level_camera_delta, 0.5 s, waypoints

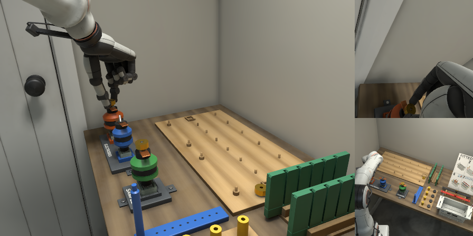R -199 241 758, 0 100 5, 31 -4 95, 8, tips 20 45 177, 23 87 178, 9 63 103, -14 59 91, -30 57 83. Camera 1228, -2 38 93, 100 5 0

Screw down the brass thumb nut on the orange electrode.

R500500500500500500505t490497499i509504500m500500500r500500499l500500500
